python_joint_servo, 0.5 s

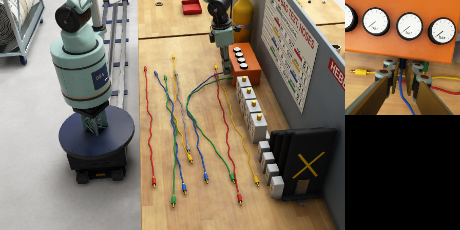R joints -12 38 104 6 30 -28, 812 182 859, 12 8 -99, 57 -82 0, 13. Torso joints 33. Base. Camera 1418 -1262 1895, -41 64 -65, 86 51 -4
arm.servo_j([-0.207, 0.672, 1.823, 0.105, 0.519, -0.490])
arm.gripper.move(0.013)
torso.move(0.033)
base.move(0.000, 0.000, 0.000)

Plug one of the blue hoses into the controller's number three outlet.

arm.servo_j([-0.206, 0.669, 1.830, 0.113, 0.513, -0.508])
arm.gripper.move(0.027)
